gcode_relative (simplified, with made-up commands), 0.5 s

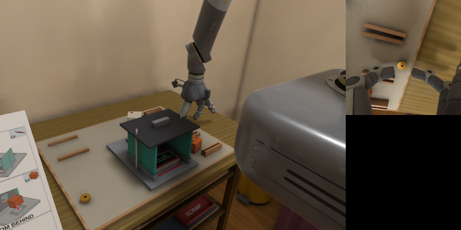R 637 -247 45, 1 -3 -100, 26 -97 4, 35, tips 0 -31 158, 30 124 157, 0 27 160, -30 123 159. Base. Camera 19 363 504, 69 -57 -45, -61 -79 7

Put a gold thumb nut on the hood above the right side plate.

G91 G1 X-1.0 Y-0.2 Z-18.2 A0.0 B0.0 C0.0 S35.2
